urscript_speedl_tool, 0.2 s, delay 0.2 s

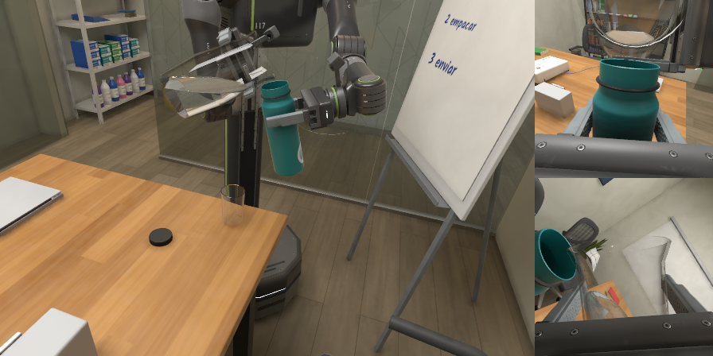R -47 168 690, 6 0 -100, -45 -89 -2, 99. L 24 264 702, -97 24 -7, -7 1 100, 67. Camera 665, 3 51 86, 100 -6 0

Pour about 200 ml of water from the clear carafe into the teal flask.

speedl(in_tool([0.009, -0.001, 0.001, -0.02, 0.01, -0.20]), a=5) # right
rq_move(49) # right
speedl(in_tool([0.000, 0.000, 0.000, 0.00, 0.00, 0.00]), a=5) # left
rq_move(124) # left
